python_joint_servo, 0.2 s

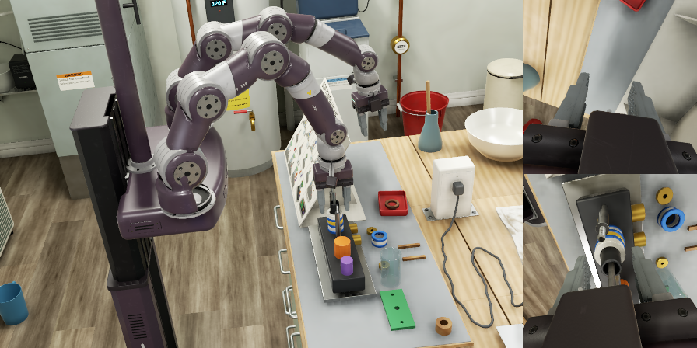R joints -17 26 29 98 0 26 -73, 421 -78 153, 1 0 -100, 100 0 1, 53. L joints 3 38 32 55 0 49 -84, 590 217 202, 12 0 -99, -98 -17 -12, 51. Torso joints 879. Base. Camera 221 -1419 1131, 1 84 -54, 99 -7 -9
right.servo_j([-0.298, 0.461, 0.513, 1.709, 0.000, 0.449, -1.268])
right.gripper.move(0.053)
left.servo_j([0.053, 0.663, 0.551, 0.957, 0.005, 0.849, -1.459])
left.gripper.move(0.051)
torso.move(0.879)
base.move(0.000, 0.000, 0.000)

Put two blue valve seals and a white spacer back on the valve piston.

right.servo_j([-0.296, 0.384, 0.461, 1.726, 0.000, 0.563, -1.271])
